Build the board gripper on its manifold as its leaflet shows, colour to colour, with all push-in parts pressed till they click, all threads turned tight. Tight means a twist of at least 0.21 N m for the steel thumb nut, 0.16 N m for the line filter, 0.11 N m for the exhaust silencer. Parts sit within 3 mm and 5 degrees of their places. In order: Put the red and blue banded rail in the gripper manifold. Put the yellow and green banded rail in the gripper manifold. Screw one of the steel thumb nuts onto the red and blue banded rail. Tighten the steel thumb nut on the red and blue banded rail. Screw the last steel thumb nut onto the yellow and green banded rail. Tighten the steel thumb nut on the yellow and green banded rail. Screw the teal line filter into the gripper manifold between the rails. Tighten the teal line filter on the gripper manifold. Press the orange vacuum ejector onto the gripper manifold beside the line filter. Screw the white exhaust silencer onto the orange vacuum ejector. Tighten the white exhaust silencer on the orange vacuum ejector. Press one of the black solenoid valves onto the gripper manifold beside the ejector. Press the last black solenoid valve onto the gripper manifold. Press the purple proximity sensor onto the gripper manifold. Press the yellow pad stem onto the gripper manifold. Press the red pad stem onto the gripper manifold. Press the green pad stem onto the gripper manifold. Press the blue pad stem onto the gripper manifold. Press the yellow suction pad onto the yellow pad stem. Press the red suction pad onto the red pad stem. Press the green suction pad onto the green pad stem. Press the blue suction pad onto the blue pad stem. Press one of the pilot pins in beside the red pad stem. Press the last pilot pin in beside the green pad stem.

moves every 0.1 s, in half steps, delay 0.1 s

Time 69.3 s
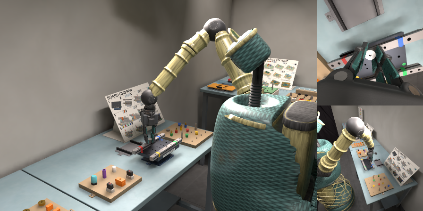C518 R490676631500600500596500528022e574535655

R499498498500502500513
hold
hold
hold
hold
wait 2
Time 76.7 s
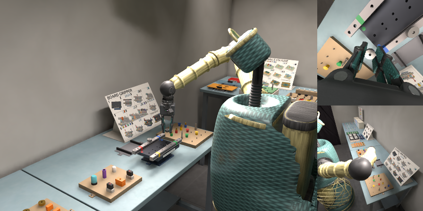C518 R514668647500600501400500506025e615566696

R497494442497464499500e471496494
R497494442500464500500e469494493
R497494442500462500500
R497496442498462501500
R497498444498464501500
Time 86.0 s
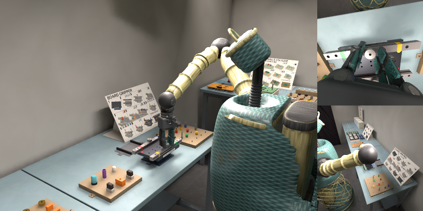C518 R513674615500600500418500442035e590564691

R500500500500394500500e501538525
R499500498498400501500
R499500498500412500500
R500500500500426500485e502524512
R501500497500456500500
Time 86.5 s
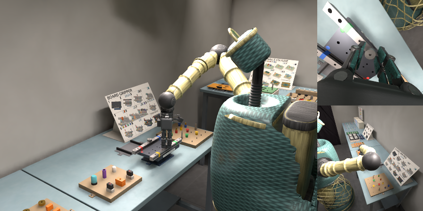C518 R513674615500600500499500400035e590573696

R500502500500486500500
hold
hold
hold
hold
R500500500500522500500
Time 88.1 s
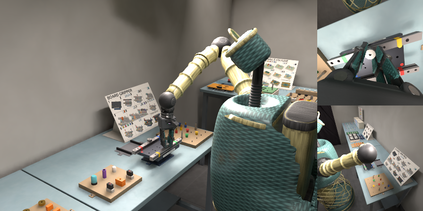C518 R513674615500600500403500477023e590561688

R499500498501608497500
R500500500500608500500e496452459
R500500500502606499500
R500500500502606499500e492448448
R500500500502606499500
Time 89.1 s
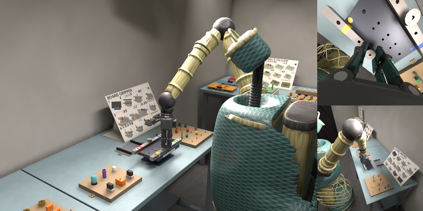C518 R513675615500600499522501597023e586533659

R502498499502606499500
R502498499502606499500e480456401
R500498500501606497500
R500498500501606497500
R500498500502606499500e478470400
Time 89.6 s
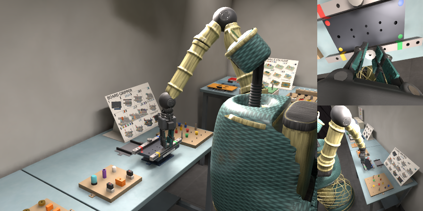C518 R513675615500600499595500533023e581520635

R502498499504606499500
R500498500501604497500e479482406
R500498500501592497500e482488422
R500498500502576499500
R500498500502544499500
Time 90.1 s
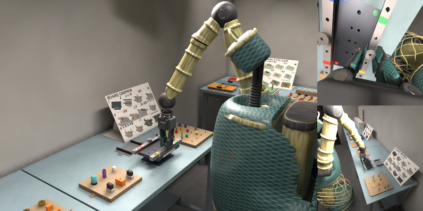C518 R513675614500600499580499440023e576515611

hold
hold
R500498500502500499512
R500498500502496499500
R500498500500476500500e510500524
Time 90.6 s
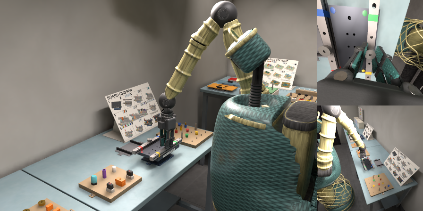C518 R513675614500600500566500425023e574514605

R502498499500452500500
R503500501500426500500
R499500498500404500500e519512582
R499500498500394500500
R500502500498394501500
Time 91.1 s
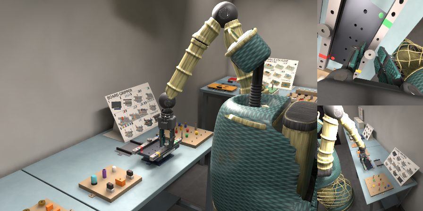C518 R513674614500600500596500470035e578516618

R500502500498394501500e520530599
R499500498500394500500
R500500500500396500500e519540597
R499500498500396500500
R500500500500394500500e517552595
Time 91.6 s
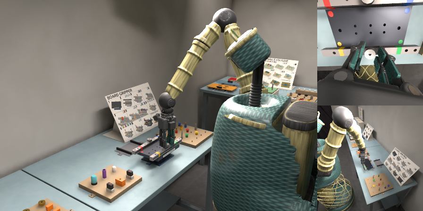C518 R513675614500600500575500566035e583524644

R500500500500394500500
R499500498500394500500e513558584
R499500498500394500500
R500502500498394501500
R500500500498394501500e509558564
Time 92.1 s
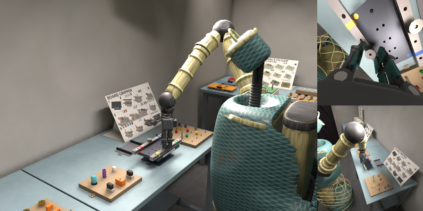C518 R513675615500600500484500599035e587539667

R499500498500394500500e506558561
R499500498500394500500
R499502498500394500500e503552545
R499500498500394500500
R500500500498394501500e504548539
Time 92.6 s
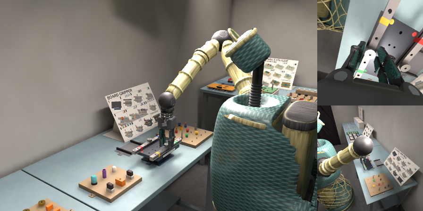C518 R513675614500600500408500539035e589554682

R500500500498392501500
R500502500500392500500e501544531
R499500498500394500500
R499500498500394500500e500542527
R499500498500394500500
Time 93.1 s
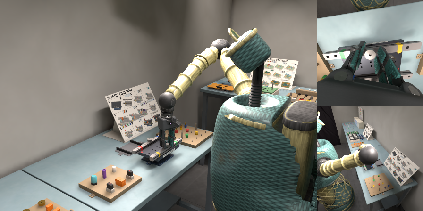C518 R513675615500600500419500442035e590566691

R500500500498396501500e503536522
R500500500498400501500
R500500500500410500500e501530516
R499500498500426500485
R499500498500458500500
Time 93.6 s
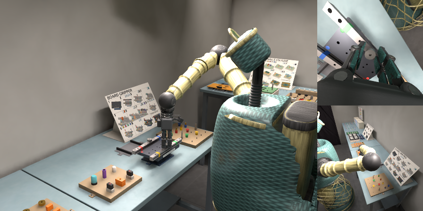C518 R513675615500600500500500400035e590575697

R500500500500486500500
hold
hold
hold
hold
R499500498500522500500
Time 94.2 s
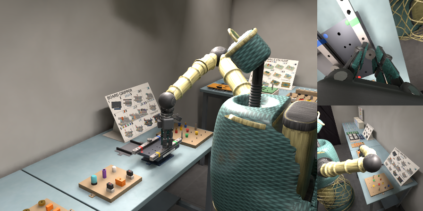C518 R513675615500600500519500402023e590576697

R499500498500548500500e501488496
R499500498500574500500
R500500500500592500500e502472485
R500500500502602499500e499470484
R500500500502604499500
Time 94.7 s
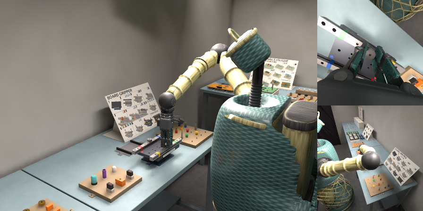C518 R513675615500600500459500409023e590572695

R500500500500606500500e501462477
R499500498500606500500e499464475
R499500498502608499500
R499500498502606499500e495458470
R500500500502606499500
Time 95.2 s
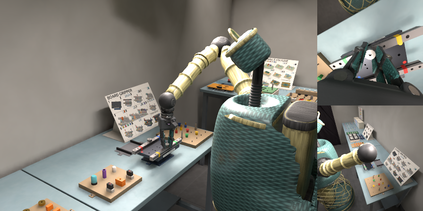C518 R513675615500600500401500486023e590561688

R500498500499608498500
R500498500499606498500e496454461
R499498498502608499500e495454458
R500498500502608499500
R500498500502608499500e493444444
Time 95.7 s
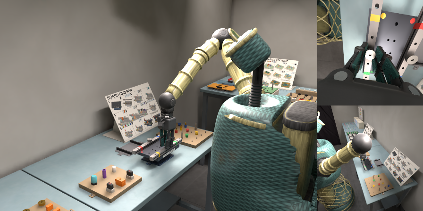C518 R513675615500600500437500577023e589550679

R500498500502606499500
R500498500500606500500e490444432
R502498499502606499500
R502498499501606497500e488446420
R500498500501606497500
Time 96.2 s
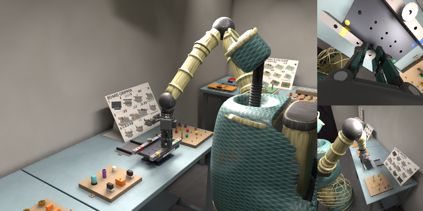C518 R513675615500600500532500595023e586534661

R500498500502606499500e485450410
R500498500502606499500
R500498500502606499500
R502498499502606499500e480462401
R500498500502606499500
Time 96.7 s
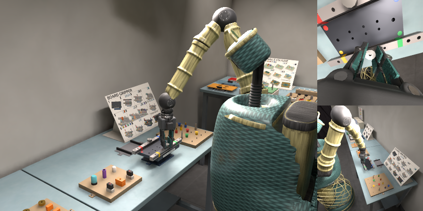C518 R513675615500600499597500522023e581521636

R500496500502606499500e479474406
R500496500502604499500
R500496500502592499500
R500496500502574499500
R500496500502544499500
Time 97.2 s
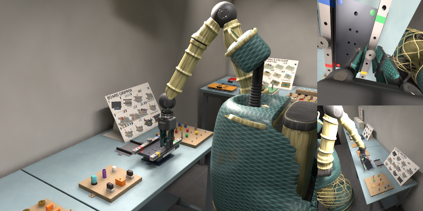C518 R513675614500600500576500435023e576515613

hold
hold
R500496500500500500512
R500496500500496500500e505500509
R500496500500476500500e507502523
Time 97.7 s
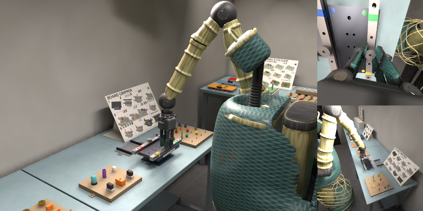C518 R513675615500600500567500425028e574515608

R502500499500452500500
R500502500500426500500e514510560
R499502498500404500500
R500500500500396500500e519522590
R502500499500394500500
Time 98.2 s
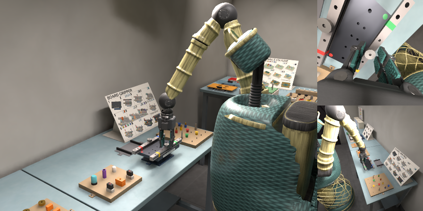C518 R513675614500600500598500480035e578516620

R500500500500394500500e519532597
R499500498500394500500
R500500500500394500500e520544599
R500500500500394500500
R500502500498394501500e516554591
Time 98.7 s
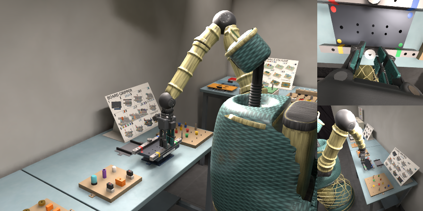C518 R513675615500600500568500573035e584525647

R499502498500394500500e514558588
R499500498500394500500
R500500500500396500500
R499500498500394500500e508556567
R499500498500394500500
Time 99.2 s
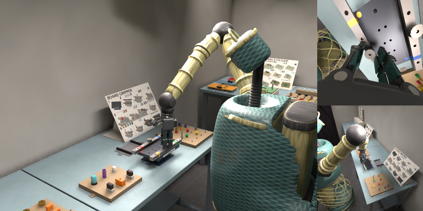C518 R513675615500600500474500597035e588540669

R500502500500394500500e505556557
R500500500500394500500
R500500500500394500500e505550544
R499500498500394500500
R501502497499394498500e501548537
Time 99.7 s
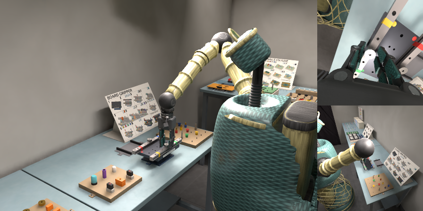C518 R513675615500600500404500529035e589555683

R499500498500394500500
R500500500498392501500e503544530
R500500500498392501500
R500500500500394500500e501540525
R499500498500396500500
